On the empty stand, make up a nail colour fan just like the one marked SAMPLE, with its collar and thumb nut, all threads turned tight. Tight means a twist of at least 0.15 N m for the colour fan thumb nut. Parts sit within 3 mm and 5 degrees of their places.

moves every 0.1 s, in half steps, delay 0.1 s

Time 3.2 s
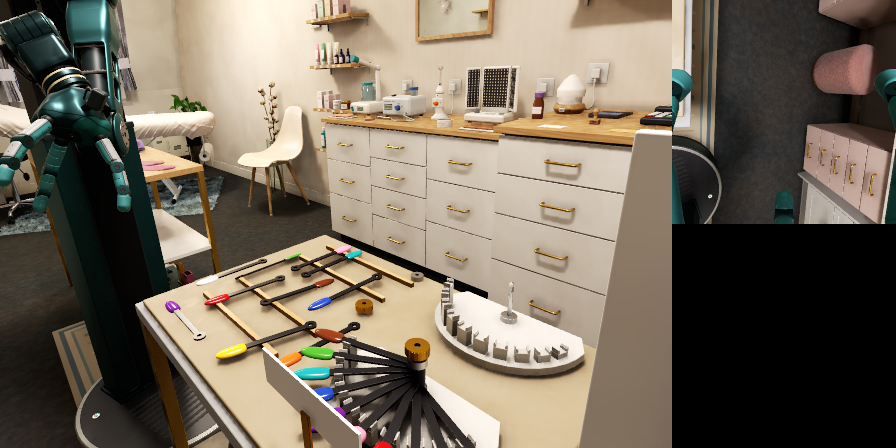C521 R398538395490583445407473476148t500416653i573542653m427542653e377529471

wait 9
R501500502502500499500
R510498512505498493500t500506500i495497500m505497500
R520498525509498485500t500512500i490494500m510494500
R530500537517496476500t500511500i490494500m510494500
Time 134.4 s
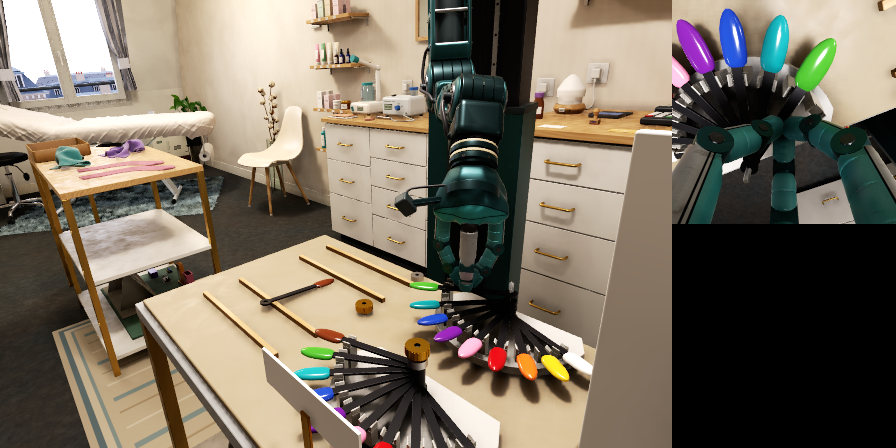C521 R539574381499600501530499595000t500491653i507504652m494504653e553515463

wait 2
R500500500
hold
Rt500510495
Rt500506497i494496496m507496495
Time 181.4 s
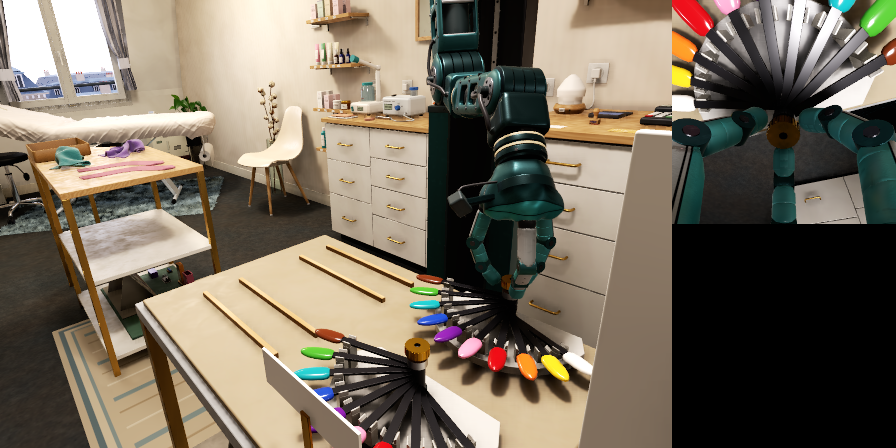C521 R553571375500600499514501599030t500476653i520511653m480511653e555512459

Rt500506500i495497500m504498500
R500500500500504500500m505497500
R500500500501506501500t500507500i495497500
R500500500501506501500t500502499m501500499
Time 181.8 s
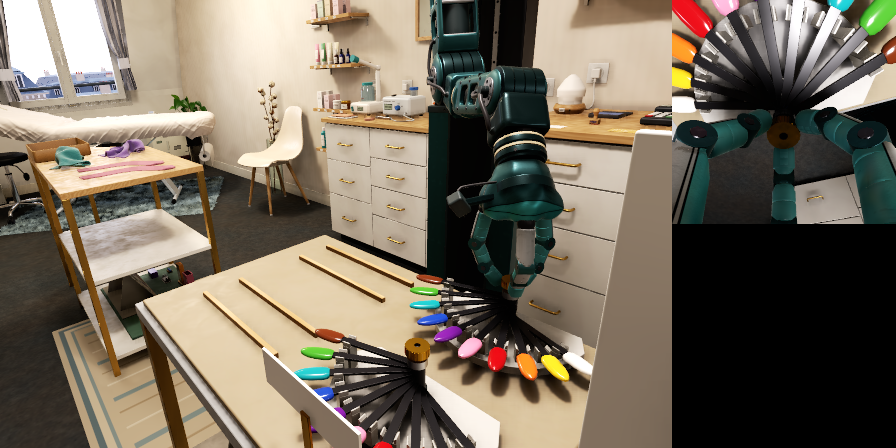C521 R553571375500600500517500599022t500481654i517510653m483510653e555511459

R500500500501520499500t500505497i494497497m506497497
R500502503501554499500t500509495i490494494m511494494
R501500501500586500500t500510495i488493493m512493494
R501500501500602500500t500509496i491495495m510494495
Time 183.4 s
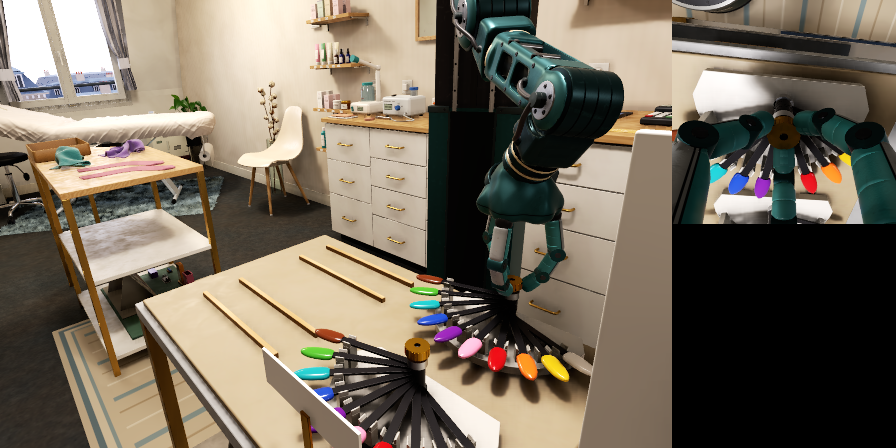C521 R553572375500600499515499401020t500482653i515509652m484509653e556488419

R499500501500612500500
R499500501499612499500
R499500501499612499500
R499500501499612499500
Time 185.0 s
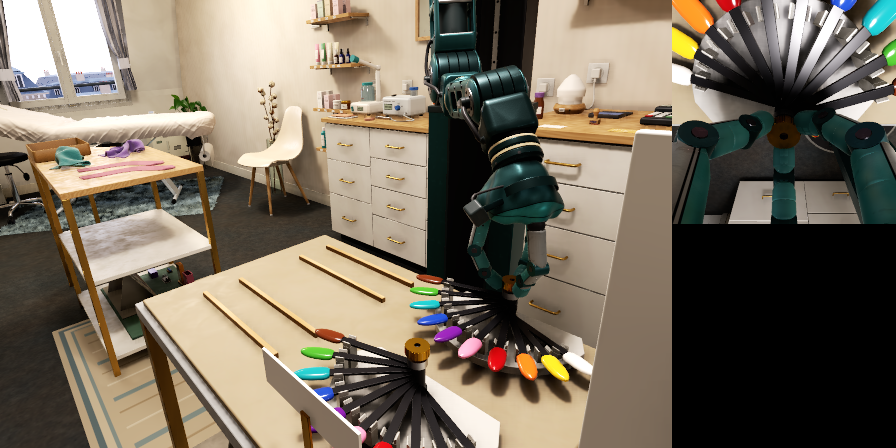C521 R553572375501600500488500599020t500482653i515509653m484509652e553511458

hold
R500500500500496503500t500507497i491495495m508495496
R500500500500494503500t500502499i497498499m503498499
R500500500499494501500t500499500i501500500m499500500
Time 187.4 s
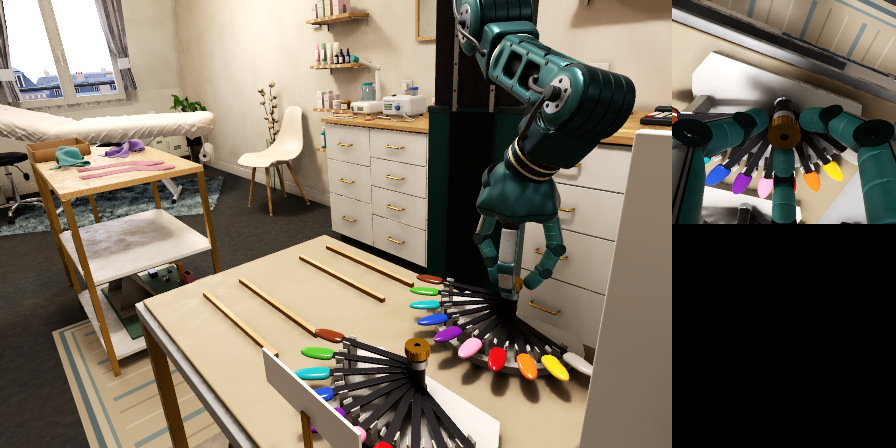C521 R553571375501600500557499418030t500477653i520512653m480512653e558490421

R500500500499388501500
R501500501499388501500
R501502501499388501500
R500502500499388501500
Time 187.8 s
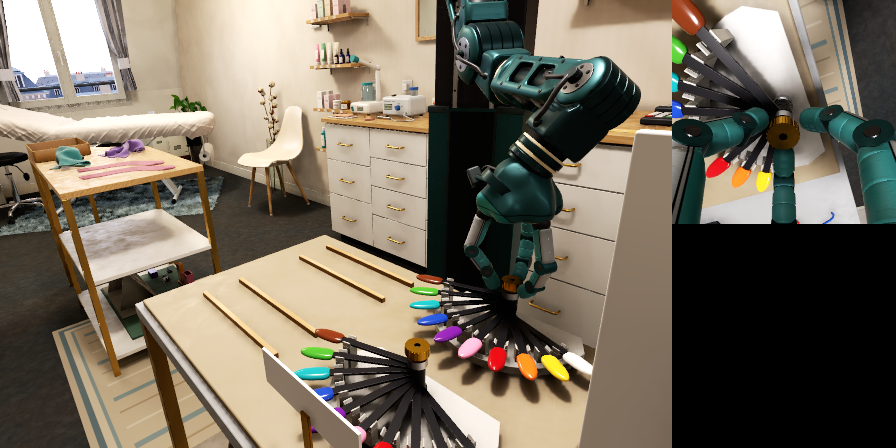C521 R553572375501600501599499490030t500477653i520512653m480512653e561501435

R500500500497388500500
R501500501497388500500
R500500500499388499500
R500500500499394499500
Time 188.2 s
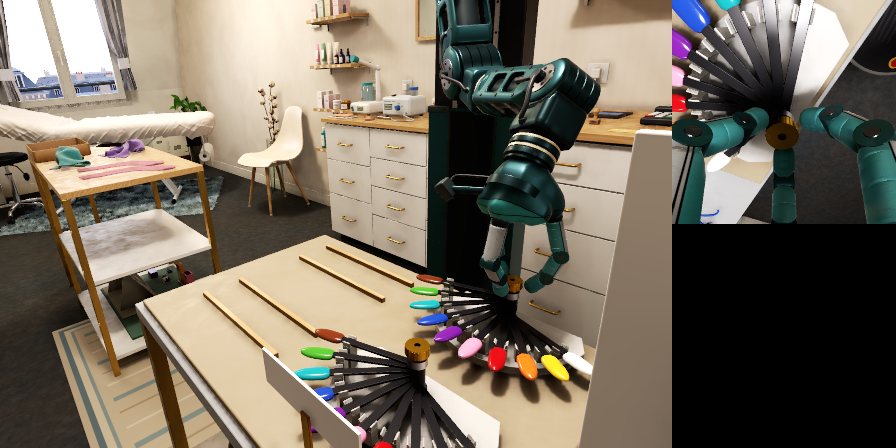C521 R553572375500600501573499568030t500477653i520512653m480512653e559509451

R500500500497402497500
R499500499497420497500
R499500499497458500500
R500500500497488500500
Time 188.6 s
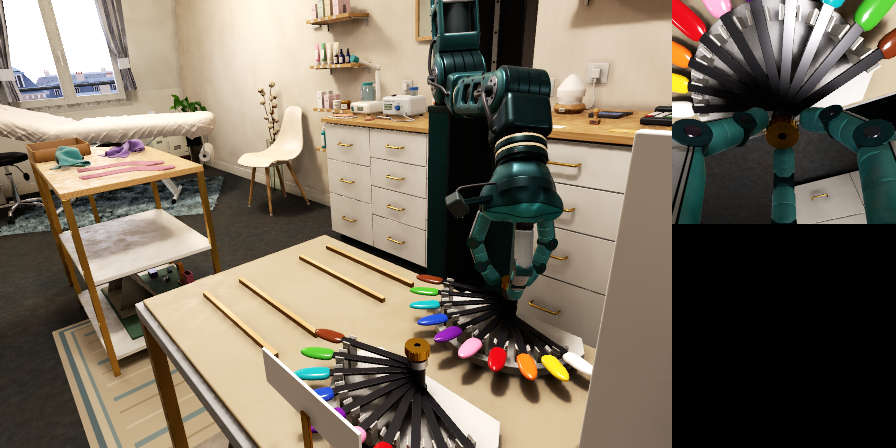C521 R553572375499600500515500599030t500477653i520512653m480512653e555511458

hold
R500500500
Rt500506500i495497500m504497500
R500500500501504499500m505497500
R500500500501506499500t500507499i495497499
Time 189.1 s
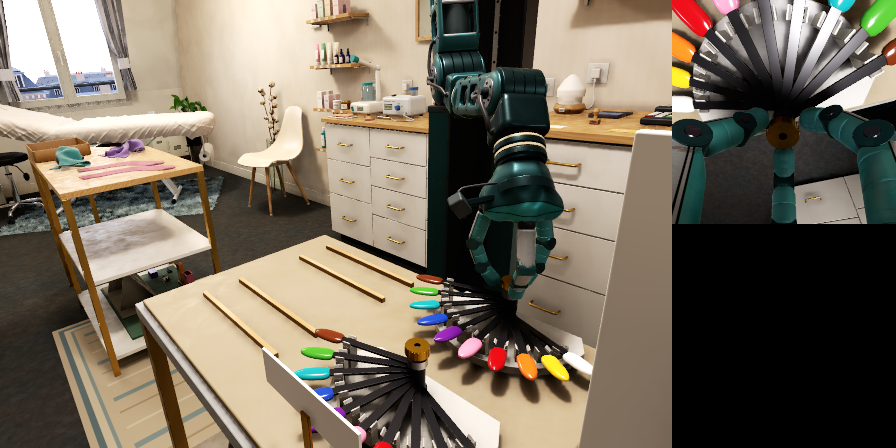C521 R553572375500600499514501599028t500478653i520511653m480511653e555512459

R501500501500506500500t500501499i494497500m505497500
R501500501500520500500t500505498i495497498m504498498
R500502503501554501500t500509496i491495495m509495495
R501502501501586501500t500511496i490494494m510494494
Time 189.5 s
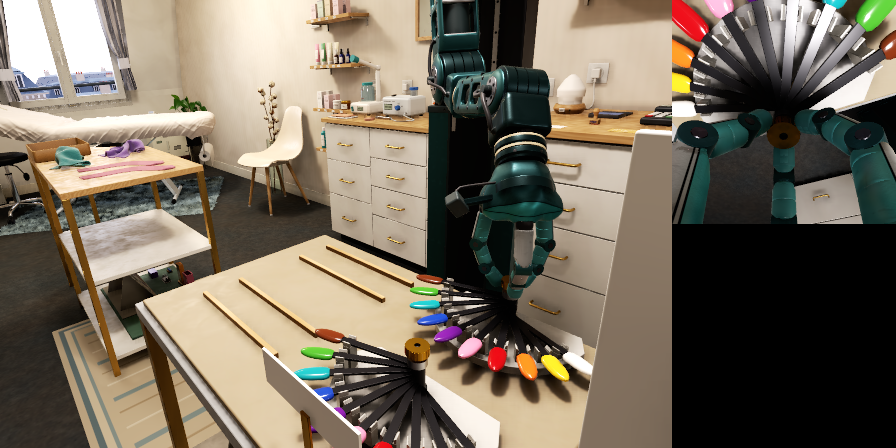C521 R553571375500600500528500596021t500480653i516509653m484509653e556511457

R501502501500604500500t500512495i489494494m511493494
R501500501500610500500t500512495i488493494m512493494
R501500501500612500500i488493493m513492493
R501500499501614501500
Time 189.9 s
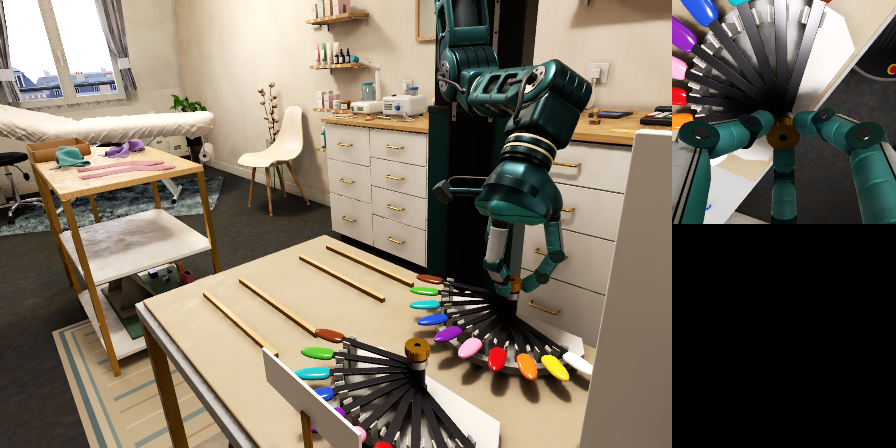C521 R553572375501600499587500548019t500482653i515509652m484509653e559508448

R501500499503614500500m513492493
R501500499501612499500i488493494
R501500499501612499500
R500500500503614500500
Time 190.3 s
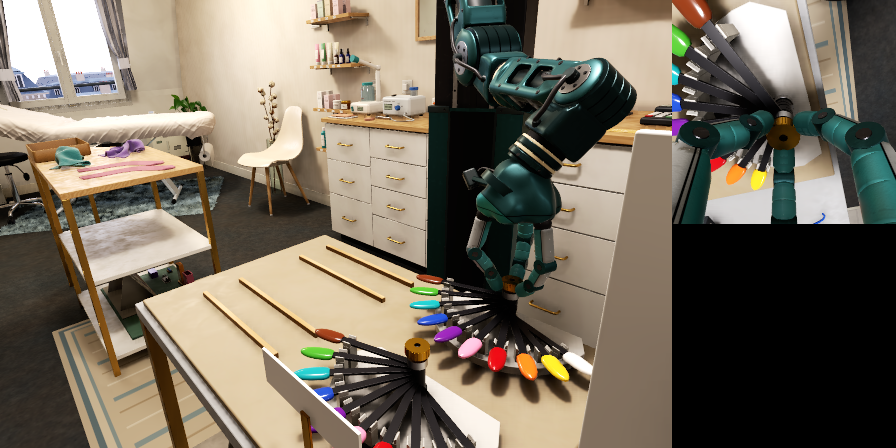C521 R553572375500600499597499476019t500482653i515509652m484509653e561501436

R499500499503614500500
R499500499501612499500
R499500499501612499500
R497500500500614497500
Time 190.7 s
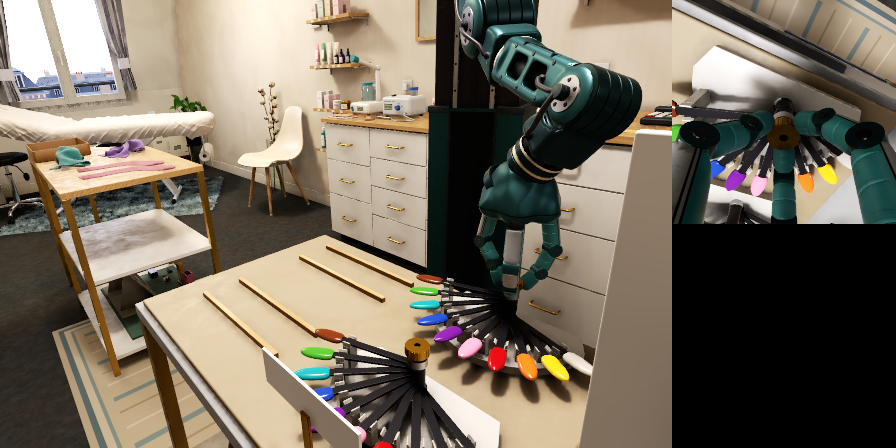C521 R553572375499600499546500411019t500482653i515509652m484509652e558490421

R497500500500614497500
R497500500500614497500
R497500500500614497500
R499500501499614499500
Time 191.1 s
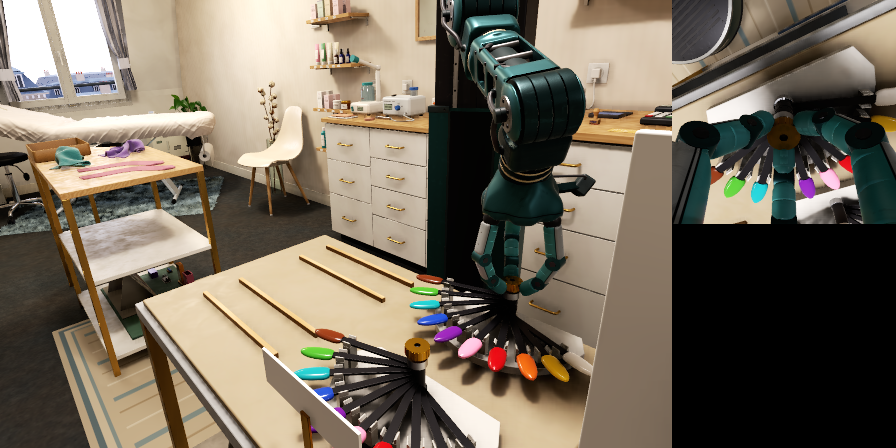C521 R553572375499600500463499407019t500482653i515509652m484509652e551489420

R499500501499614499500
R497500503499614499500
R497500503499612499500
R497500503499612499500
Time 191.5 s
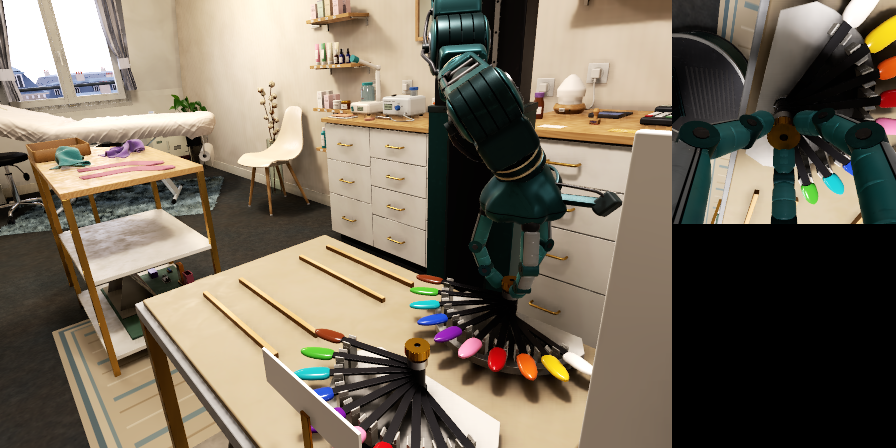C521 R553572375499600500406499467019t500482653i515509653m484509652e547499433

R497500503499614499500
R498500504499614499500
R498500504497614500500
R498500504497612500500
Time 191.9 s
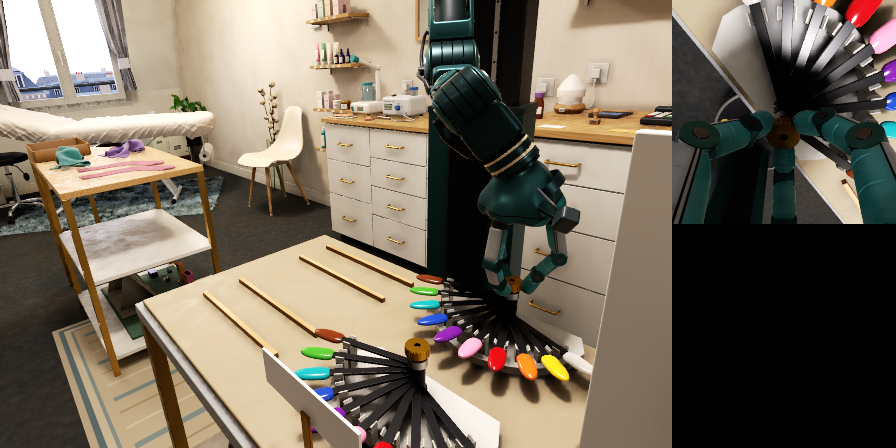C521 R553572375500600501413499549019t500482653i515509653m484509652e549508448

R500500503497606500500
R501500504499598501500
R501500501499570501500
R501500501497532500500
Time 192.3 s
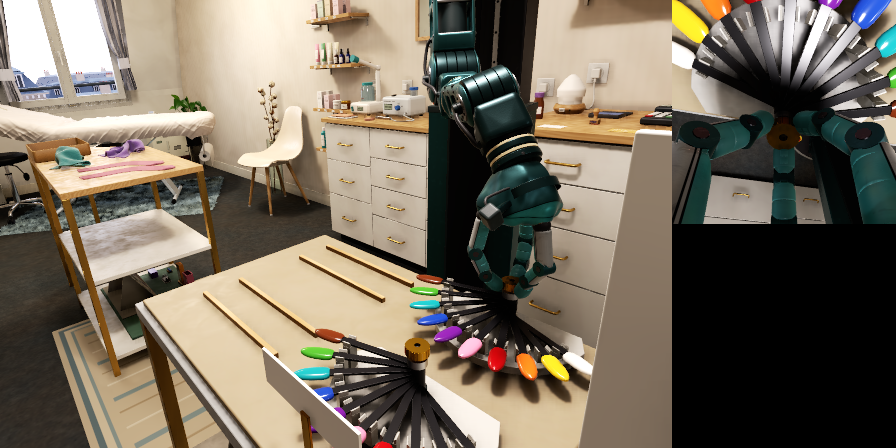C521 R553572375500600501475499597019t500482653i515509652m484509652e553511457

hold
hold
R501500501501496501500t500508497i491495496m509494496
R501500501501494501500t500502499i497499499m503498499
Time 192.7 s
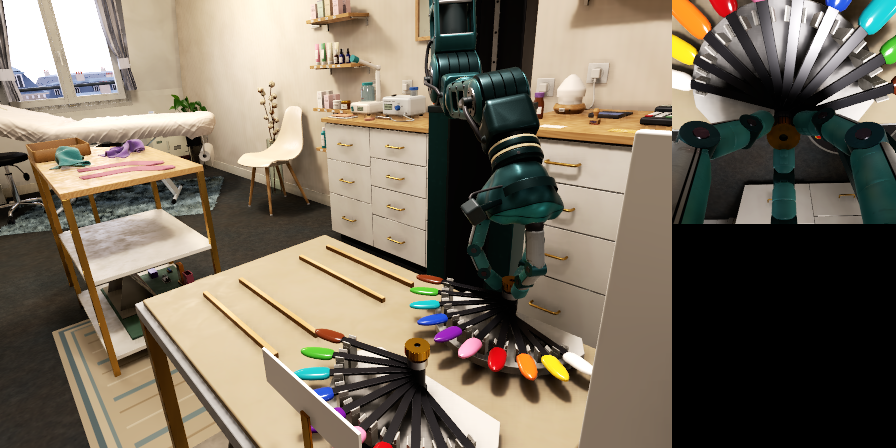C521 R553572375500600500488500599019t500482653i515509652m484509652e554511459

R501500501500494500500t500499500i501500500m499500500
R501500501500488500500t500499500i501501500m499501500
R500500503500456500500t500499500i501501500m498501500
R499502501500422500500t500498500i502501500m498501500
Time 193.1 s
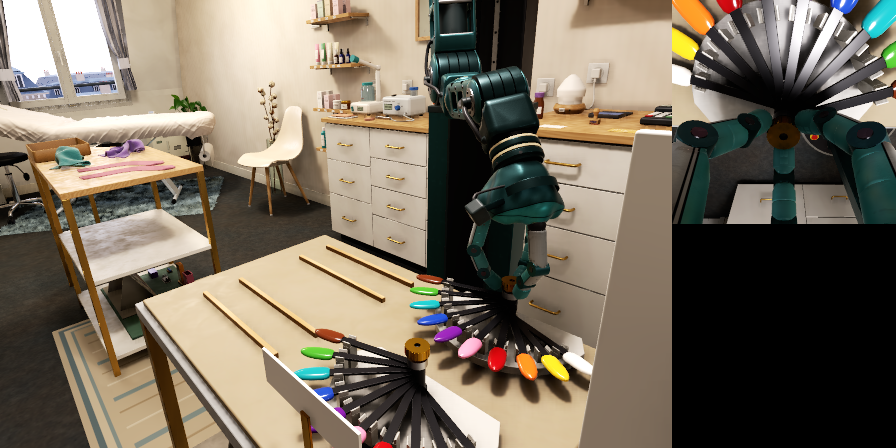C521 R553572375500600500482500598023t500480654i517510653m483510653e553511458

R499500499500402500500t500497499i503502500m497502500
R499498499500392500500
R497498497500388500500
R499500496501388499500
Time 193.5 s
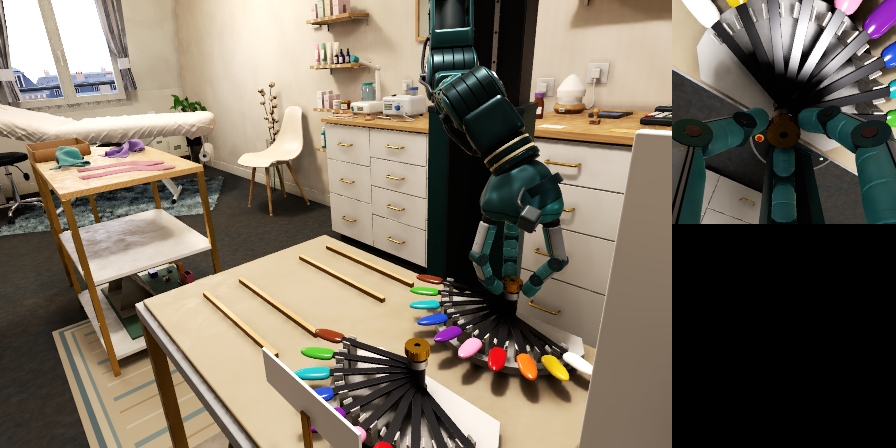C521 R553572376499600500417499556030t500476653i520511653m480512653e549508449

R500500497501388499500t500501500
R499498499500388500500
R499498499500388500500
R499498499501388501500
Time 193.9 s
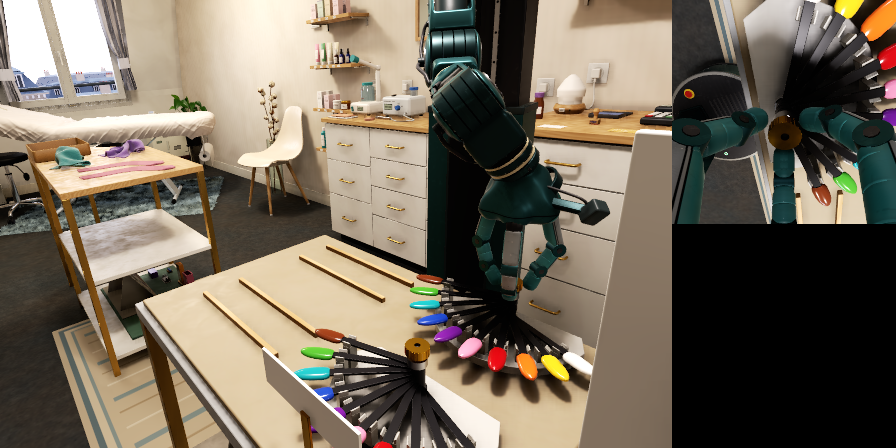C521 R553572375500600499401500484030t500477653i520512653m480512653e547502437

R500498500501388501500
R500498500501388501500
R501500499501388501500
R501500499501388501500
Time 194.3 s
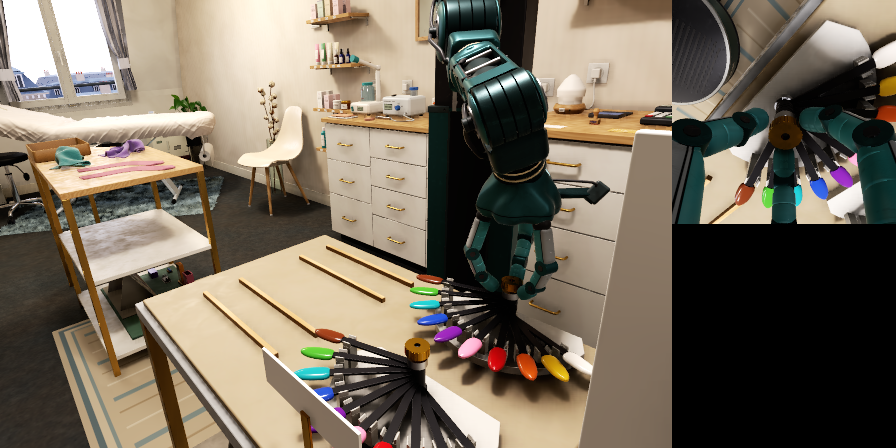C521 R553572375500600499447499415030t500477653i520512653m480512653e549491422

R500498500501388501500
R500498500499388501500
R500500500499386501500
R500500500500388503500
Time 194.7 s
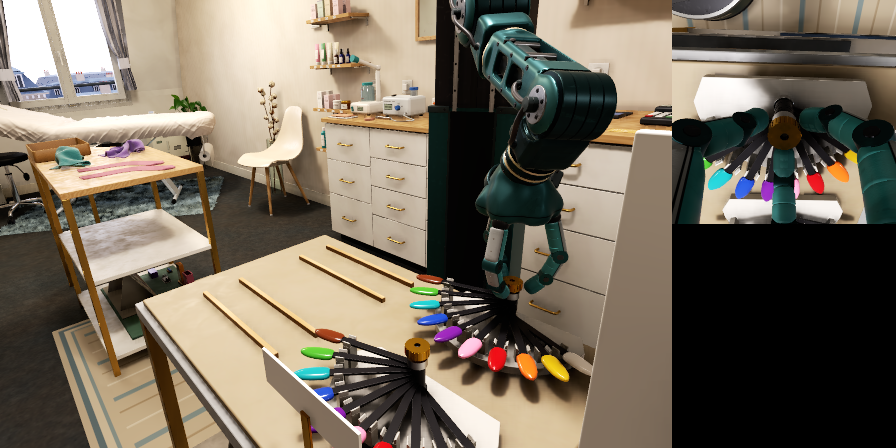C521 R553572375501600500539499408030t500477653i520512653m480512653e558490421

R501500499499388501500
R501500499499388501500
R500500500499388501500
R500500500499386501500
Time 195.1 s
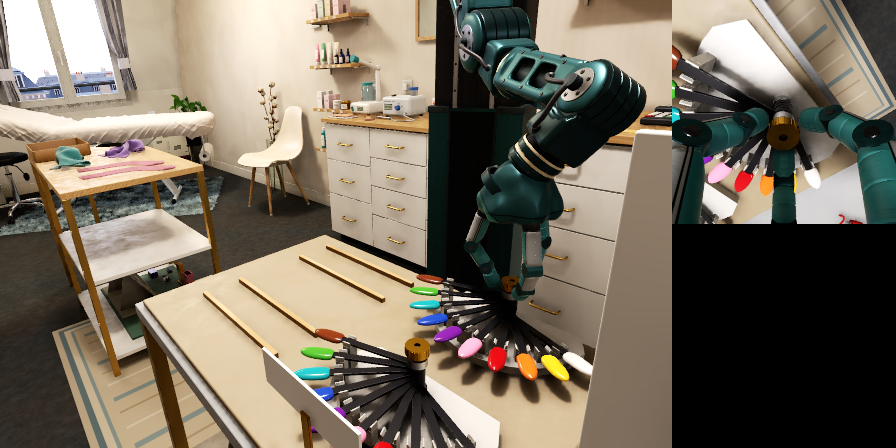C521 R553572375501600501595500469030t500477653i520512653m480512653e561501435

R499502501497388500500
R500502503497388500500
R501500501497388500500
R500500500497388500500
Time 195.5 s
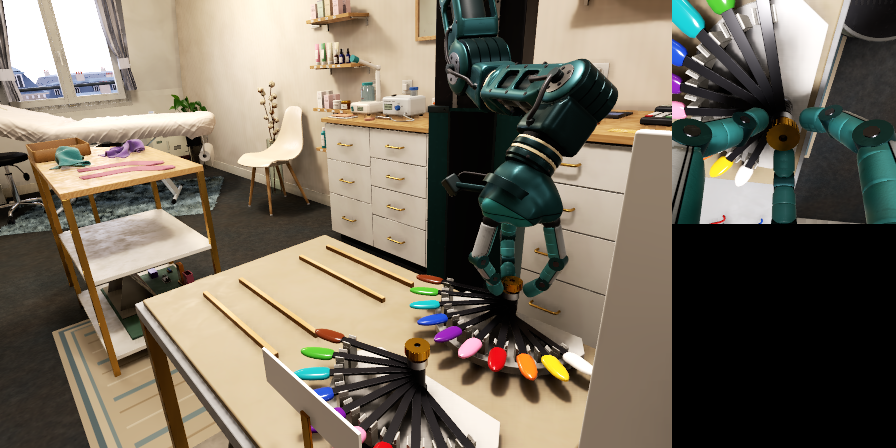C521 R553572375500600501586499551030t500477653i520512653m480512653e559509451

R499500499499392499500
R499500499499400499500
R500498497496420498500
R500500500496458498500
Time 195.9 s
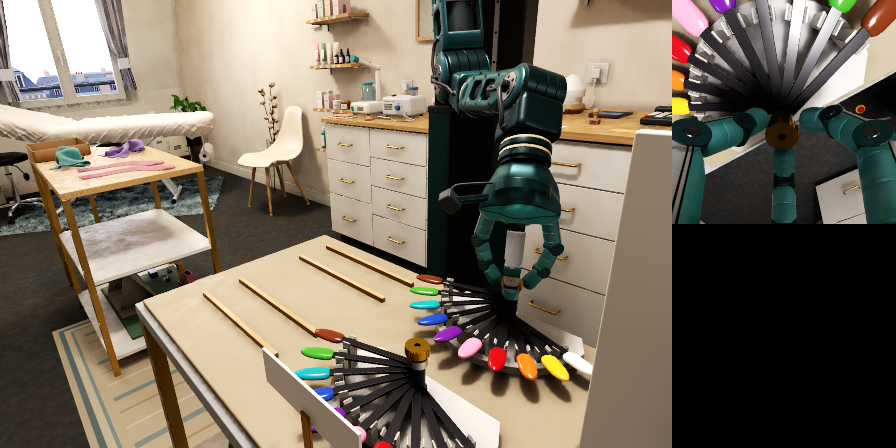C521 R553572375499600501532499595030t500477653i520512653m480512653e556511457

R500500500
hold
hold
R500500500501504499500t500505500i495497500m505497500
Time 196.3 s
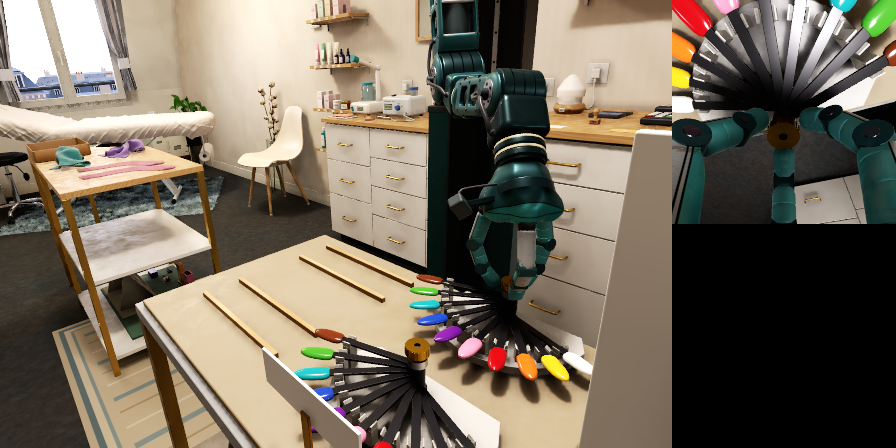C521 R553572375500600499514501599030t500477653i520512653m480512653e555511459

Rt500506500
R500500500500506500500t500506499i494497499m505497499
R500500500500512500500t500501499i498499499m505497499
R500500503500542500500t500507497i491495495m509495496
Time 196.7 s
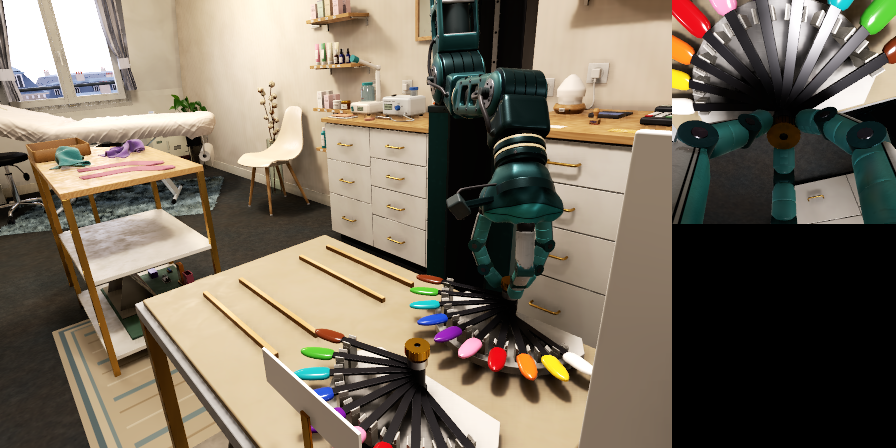C521 R553572375500600500518500598022t500481653i517510653m483510653e555511458

R501500501501576501500t500514494i483490491m516491491
R500500500501596501500t500517492i481489489m519489489
R500500500500606500500t500519490i480488488m520488487
R500500500500610500500t500519490
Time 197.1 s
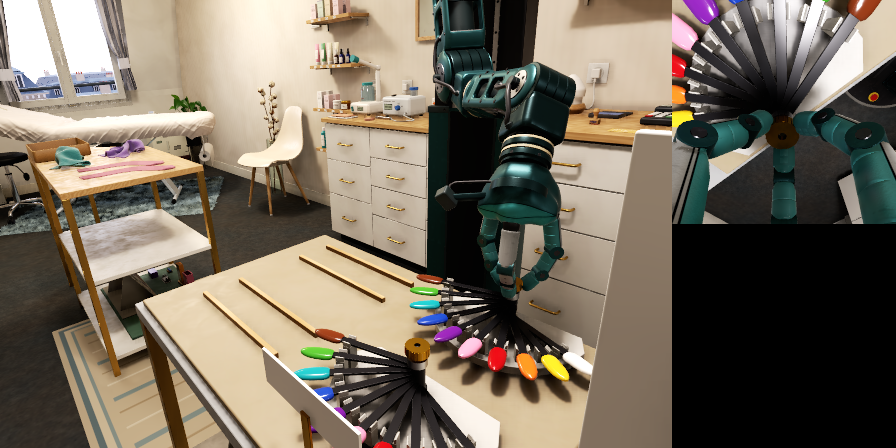C521 R553572375500600500562500578019t500481653i515508652m485509652e557510455

R499500499500612500500m520488487
R499498499500612500500i480488488m520488487
R499498501501614501500
R499500501501614499500
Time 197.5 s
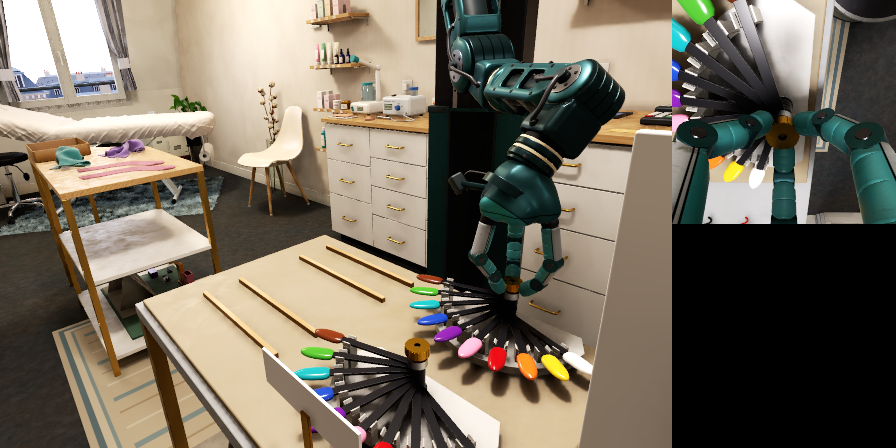C521 R553572375500600499600500506018t500482652i514508652m485509652e561504441

R497498500501612499500
R499498501501612499500
R499498501501612499500t500518491i480488488m520487487
R499498501501612499500i481488488m520487487
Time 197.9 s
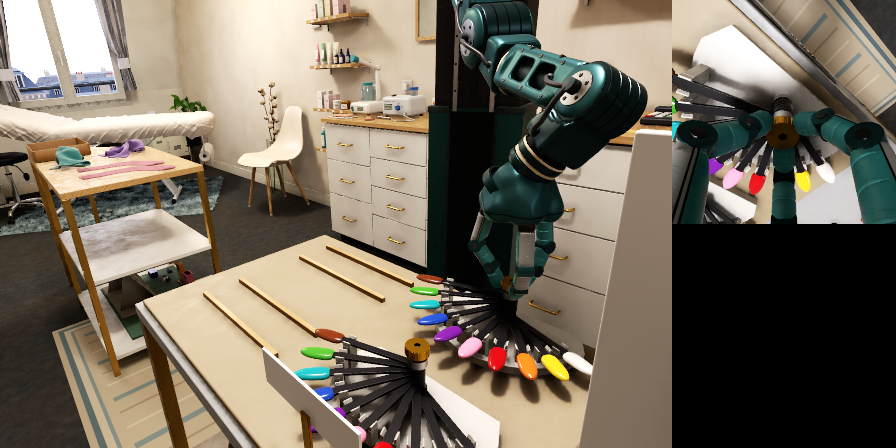C521 R553572375500600499569499428018t500482652i514508652m485509652e560494425

R497498503501612499500i481487488m520487487
R498498504501612499500i481487488m520487487
R500498503499614499500i480487488m520487487
R500498503499614499500t500519491i480487488m520487487
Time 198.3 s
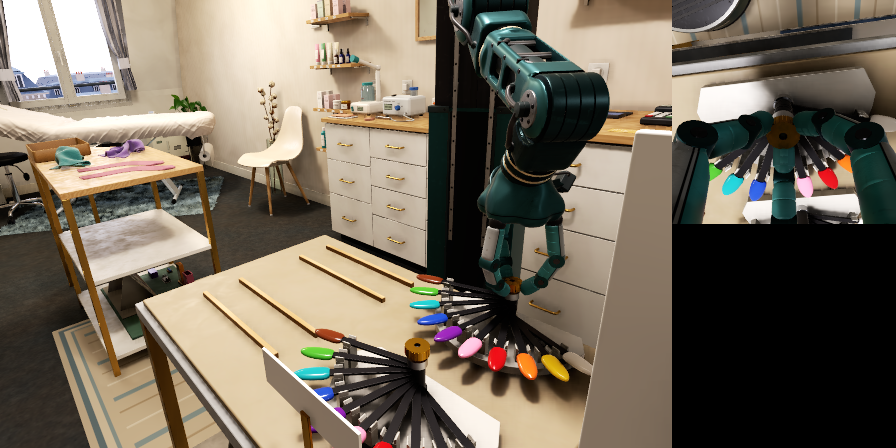C521 R553572375499600500482500402019t500482652i515509652m485509652e551488419

R501498501499614499500t500518491i479486487m519487487
R500500497499614499500i478486486m519487488
R497500497499614499500i477485486m520487488
R496500501499614499500t500515492i478486486m521486487
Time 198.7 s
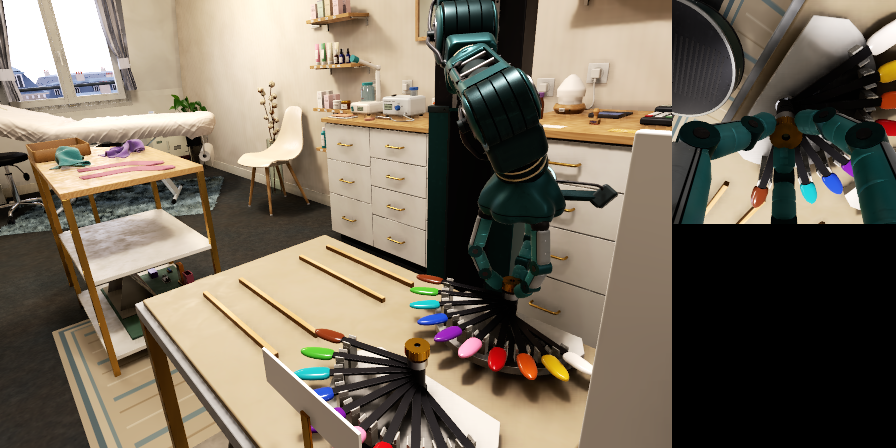C521 R553572375499600500420500440019t500484652i516509653m484509652e548495427

R499502501497616500500i479486486m521486487
R499500499497616500500i478486486m520487487
R497500497497616500500i477485485m518488488
R499502501499616501500i477485485m519487488
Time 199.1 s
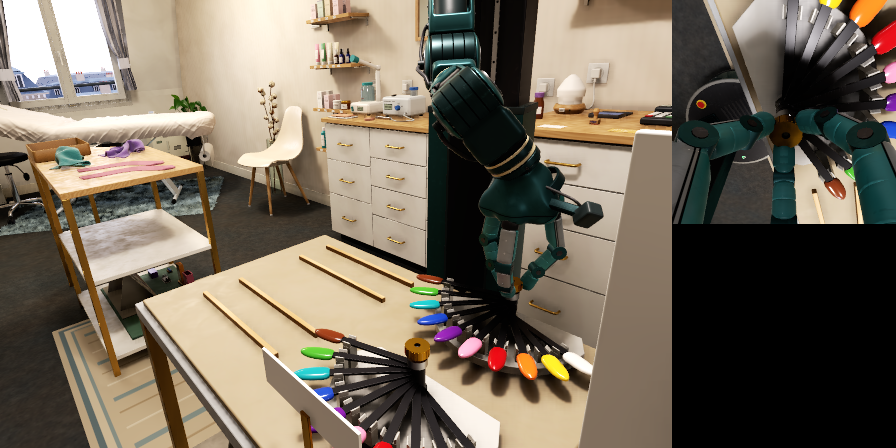C521 R553572375500600501402500521019t500483652i517510653m485508652e548505443

R500500500499614501500t500518491i479486487m518488488
R499500499497592500500i479486486m518488488
R497500500496562501500i478485486m517489489
R500500503499540501500i479485486m520487488
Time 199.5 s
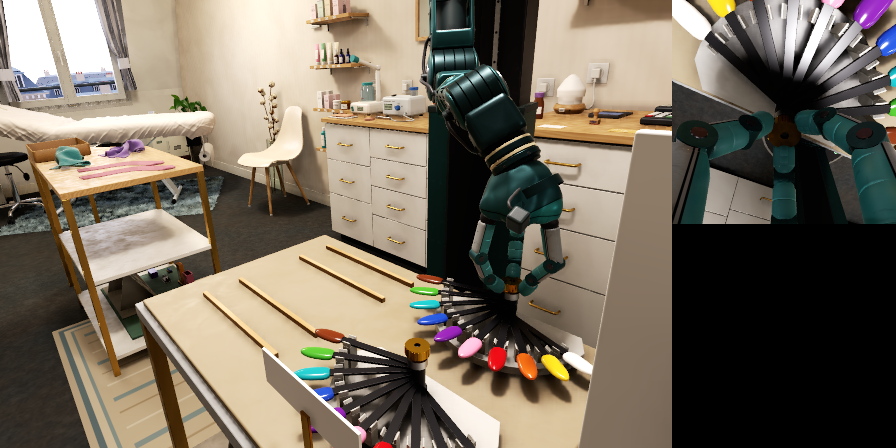C521 R553572375501600501450500587019t500483652i516509652m485509652e552511456

R500500500500494500500i479486487m520487488
Ri480486487m519488488
Ri480486487m518488489
Ri480486487m518488489
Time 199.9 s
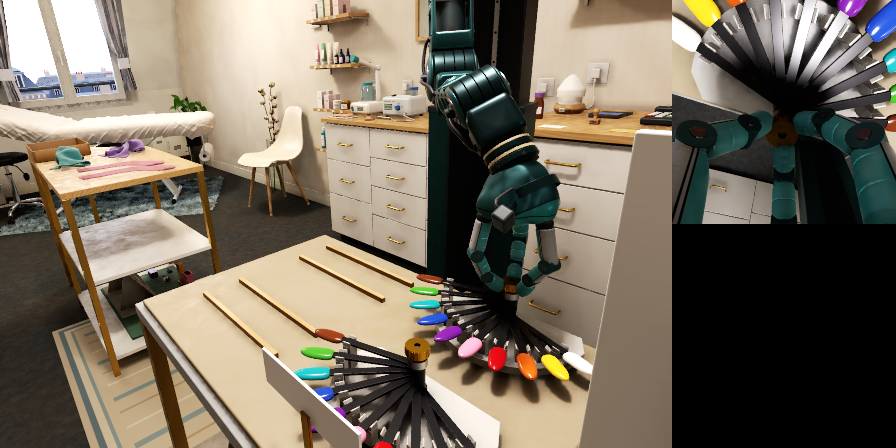C521 R553572375501600501451500587018t500481652i515509652m486508652e552510456

Ri480486487m518488489
Rt500515493i484488490m515490491
Rt500506498i494495497m506496497
Rt500499500i501500500m499500500
Rt500499500
Rt500498500i501501500m499501500
Rt500498500i501501500m498501500
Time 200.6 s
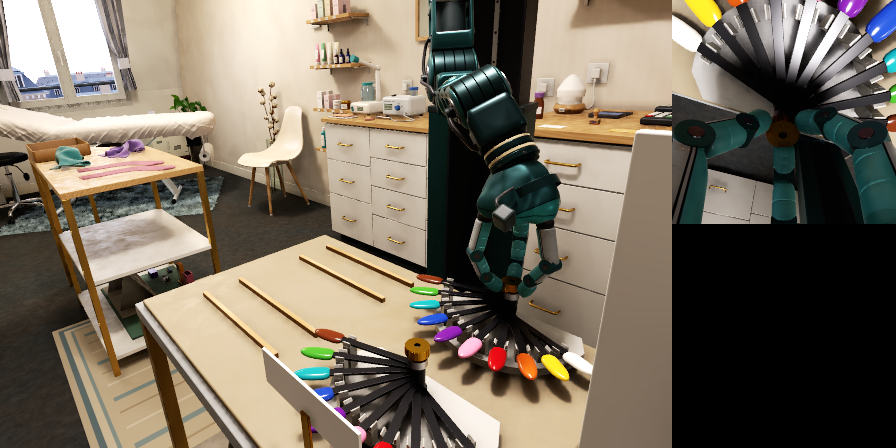C521 R553572375501600501452500587023t500479653i517510653m484509652e552511456

Rt500495500i505503500m495503500
Rt500490500i511506499m489506500
Rt500490499i511507499m489506500
Rt500493500i508504500
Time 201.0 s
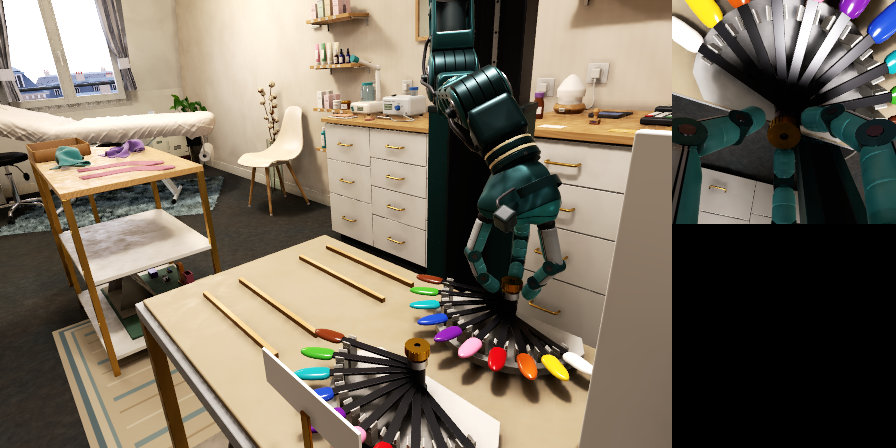C521 R553572375501600501452500587038t500472653i524514652m477513652e552510456

hold
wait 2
R499498501
R499496501
R500484500
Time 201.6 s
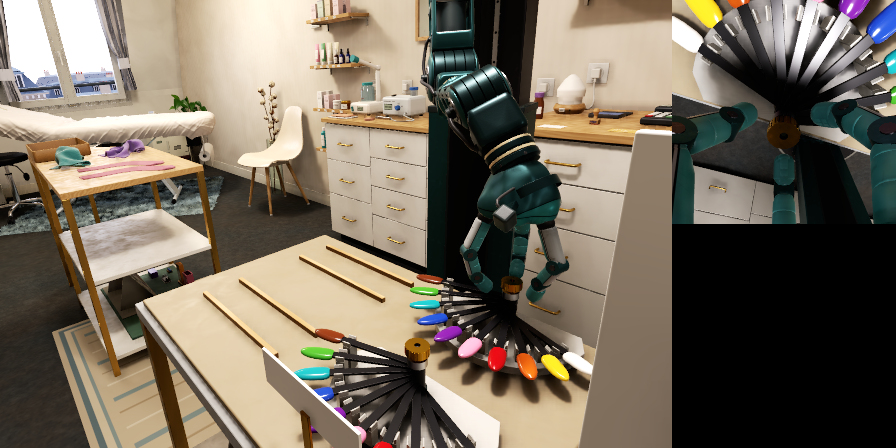C521 R553572375501600501452500587050t500467653i529517652m471517652e552511456

R499468501
R491452505497504500500
R477440511492508500500
R449438524474516502500
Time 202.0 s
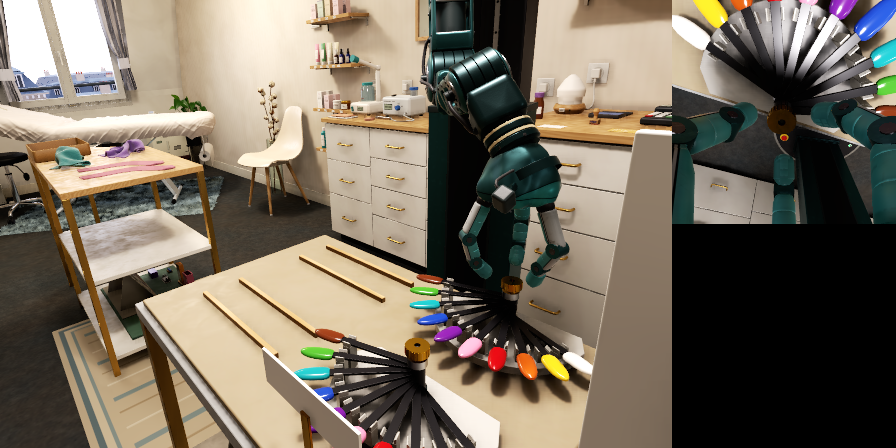C521 R552565375501600499453501588050t500467653i529517652m471517652e551511457

R421444536457524505500
R403458546464530506500
R393470547480532505500
R389484546490534504500
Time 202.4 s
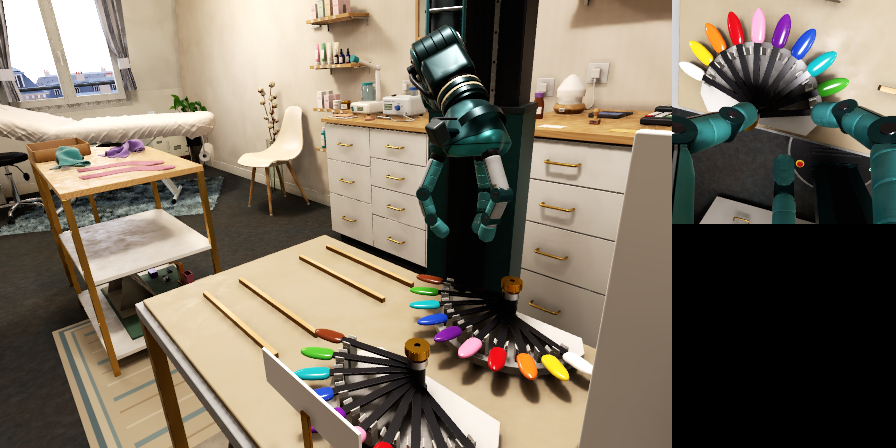C521 R536553382496597476467521592050t500467653i529517652m471517652e552514474

R389492543496534504500
R396498539497532506500
R406502537496530507500
R424504534494524506500
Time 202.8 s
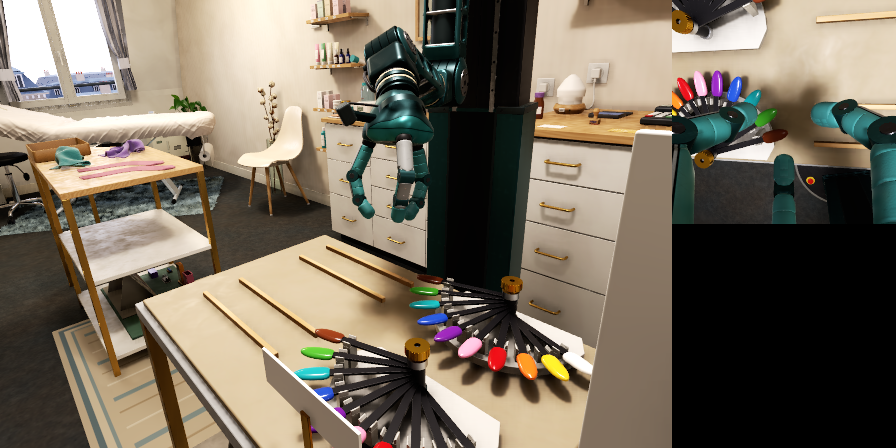C521 R510550392486595472493527596050t500467653i529517652m471517652e553514479

R446504524494516503500
R470502512497510503500
hold
hold
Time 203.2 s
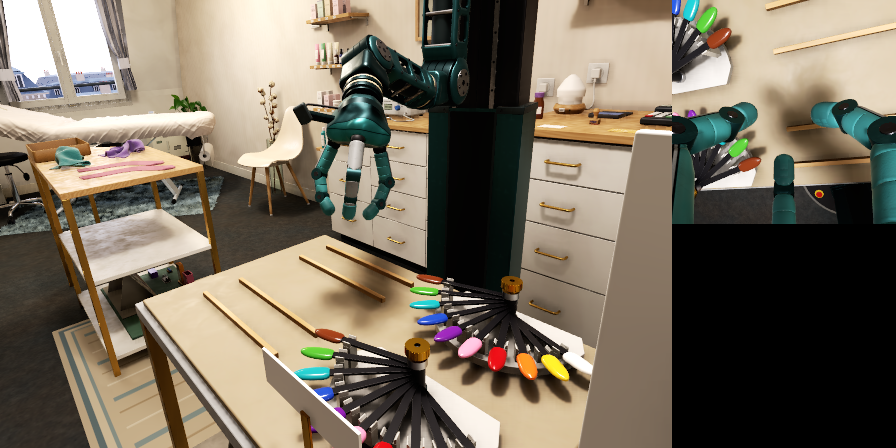C521 R500550397481594471503530595050t500467653i529517652m471517652e554514480

hold
hold
hold
R516500493503484503500t500506500i496498500m504498500
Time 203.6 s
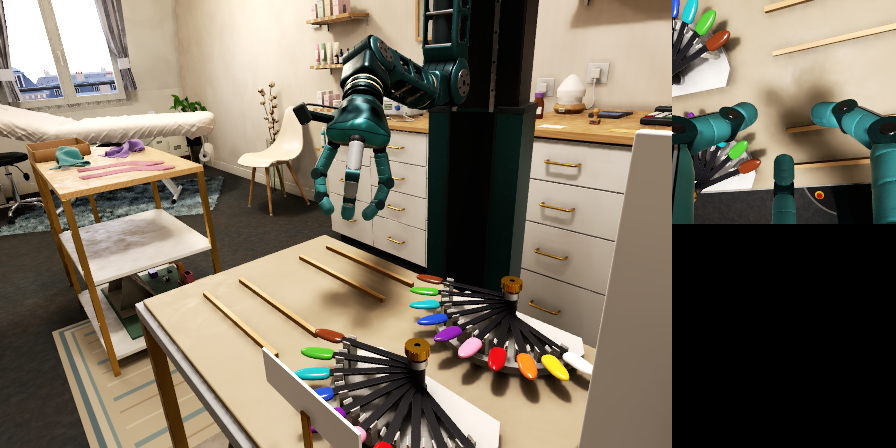C521 R500551397481594471503530595050t500467653i529517652m471517652e554514480

R533500485508466506500
R549500478514448509500t500506500i496497500m504498500
R561502475515434510500i496497500m504498500
R571506471515424510500t500503499i497499499m502499499
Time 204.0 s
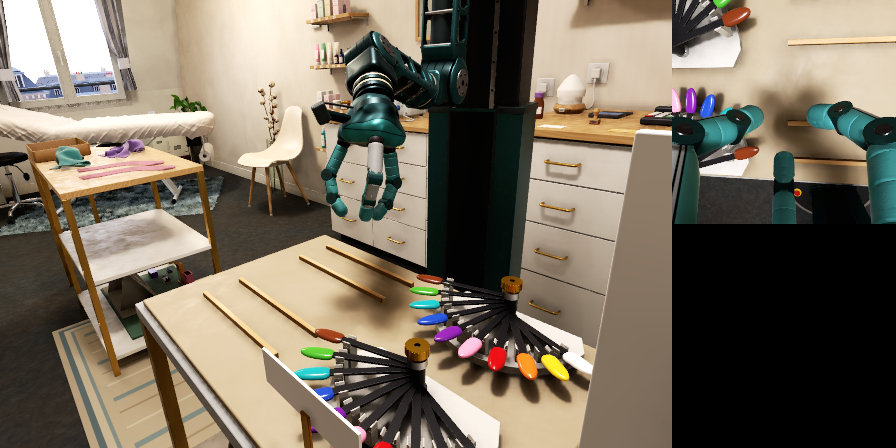C521 R508551393484595473472522594040t500473653i525514652m475514652e551514476

R576508469512416510500t500508497i491495497m509495497
R577508468508414512500t500501500i499499500m501500500
R577512468505416514500t500504498i494497498m506497498
R579516466505416514500t500496502i503502502m498501502
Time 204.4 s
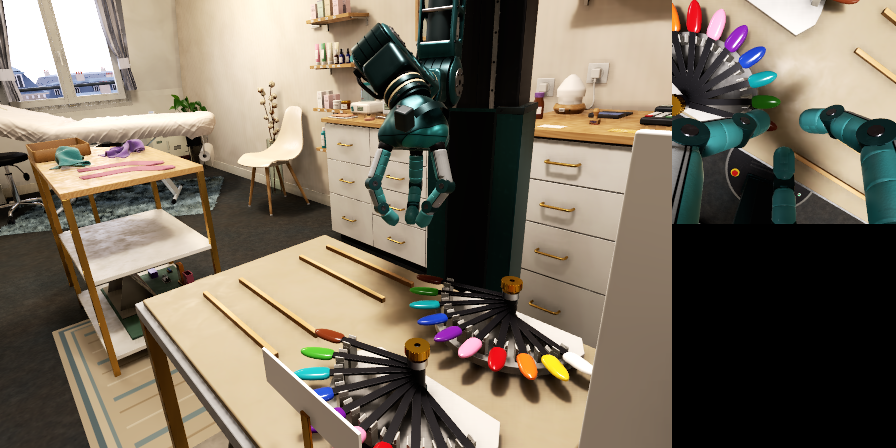C521 R523552387490596474426511566028t500479651i519511651m480511651e548513470

R577518468510416513500t500497501i502501501
R574520468520418509500
R571524468530422508500
R563528468534430504500
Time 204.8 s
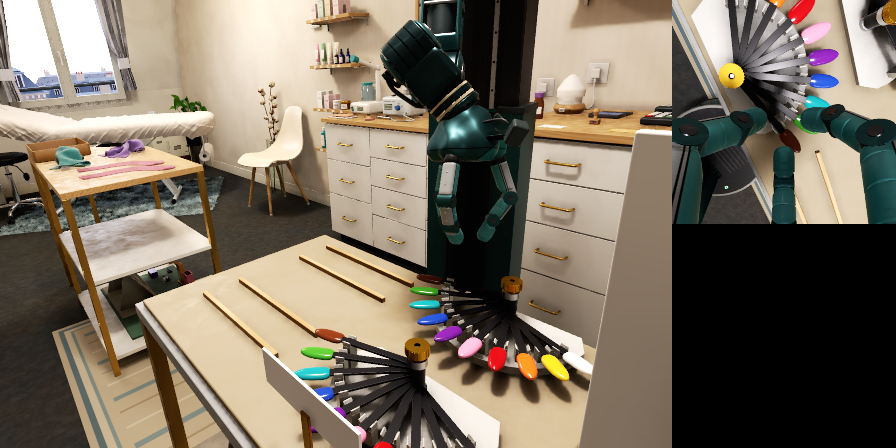C521 R540556380496597478400498509032t500475652i521512652m479512652e546510456

R553532474531442501500
R537534484521460499500
R521534493510476499500
R508520500503490500500
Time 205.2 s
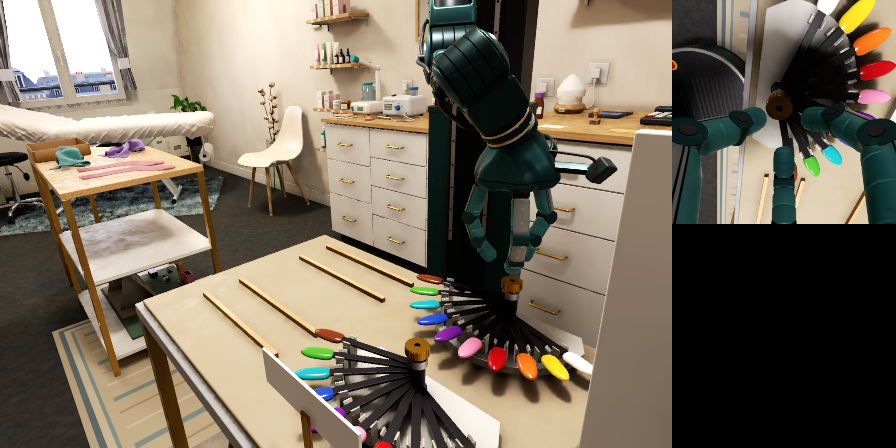C521 R552564375500600499407500463033t500475652i521512652m479512652e547500433

hold
hold
hold
hold
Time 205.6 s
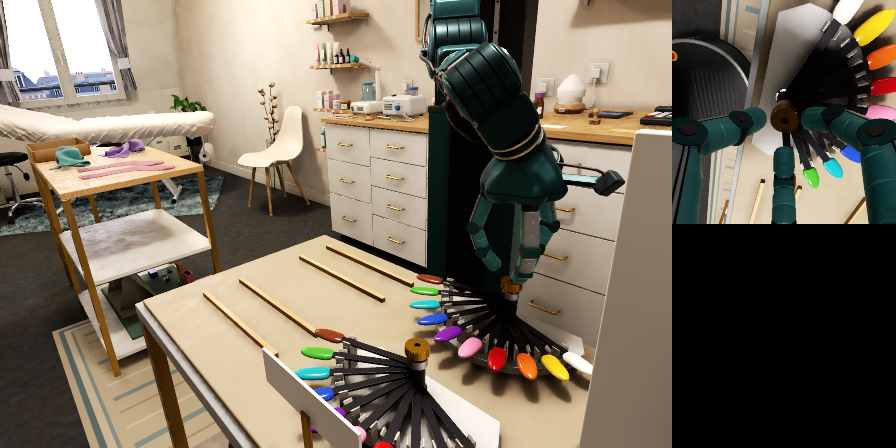C521 R553566375500600500408500461033t500475652i521512652m479512652e547499433

hold
R499500499
R500500497
hold
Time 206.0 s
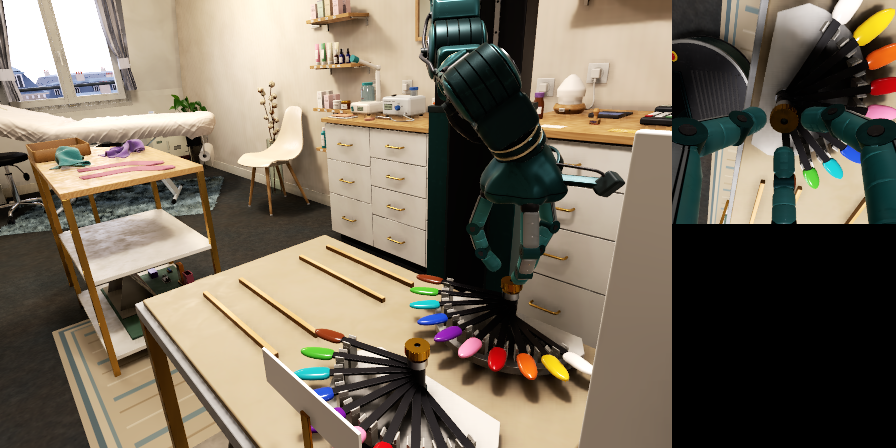C521 R553566375500600500408500461033t500475652i521512652m479512652e547499433

hold
hold
R499508501
R500516503501498499500
